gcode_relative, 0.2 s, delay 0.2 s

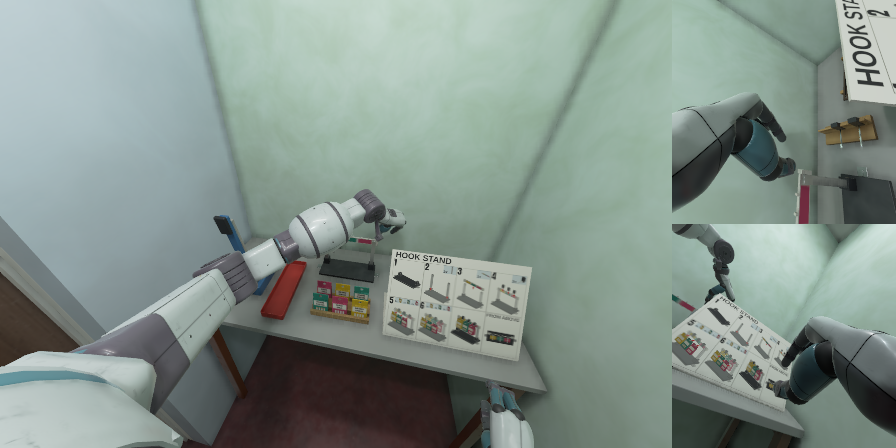R 470 -204 123, 86 -1 -51, 51 -1 86, 15, tips 21 33 153, 23 83 154, 8 54 93. L 896 140 231, 43 23 -87, -66 74 -13, 20, tips 22 -30 154, 23 -86 155, 9 -54 92. Base. Head 23 32. Camera 120 35 743, 78 33 -53, 39 -92 0

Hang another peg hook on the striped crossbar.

T2 G91 G1 X7.4 Y-23.8 Z-25.0 A-0.8 B0.4 C-8.1 S20.0
